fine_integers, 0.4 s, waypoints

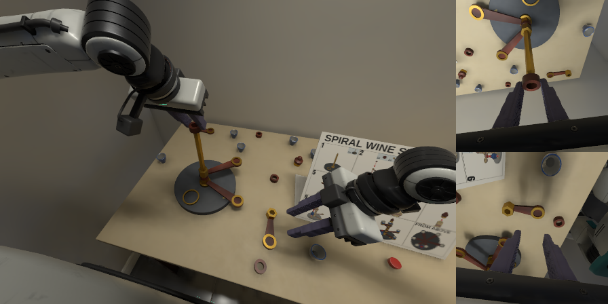R 340 -101 150, -1 43 -90, -100 -3 0, 43. L 473 193 303, 55 0 -84, 0 100 0, 33. Base. Head 14 46. Camera 148 20 562, 67 17 -72, 25 -97 0
34017,-10061,14965,-20052,19458,4589,4262,47346,19348,30329,20,25614,24,3262,0,0,0,2494,8002

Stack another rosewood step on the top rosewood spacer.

34010,-10056,14966,-20053,19457,4589,4262,47359,19359,18090,13,25615,28,90,-1,2,-2,2489,8001
